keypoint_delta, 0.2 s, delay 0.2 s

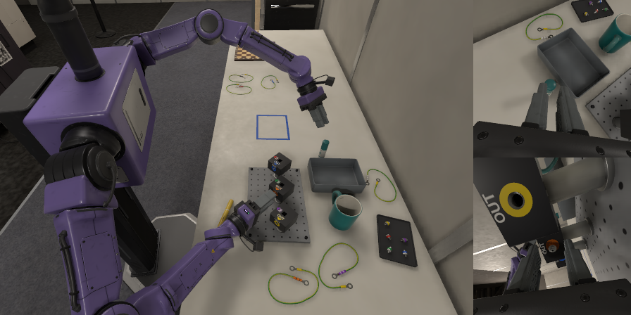R 84 673 444, 75 1 66, -10 99 10, 36. L 297 588 714, 44 76 -47, -74 1 -67, 17. Base. Camera 756, -2 73 68, 100 3 0

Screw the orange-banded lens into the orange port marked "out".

R457437456499501503499502501 L500500500 B500500500
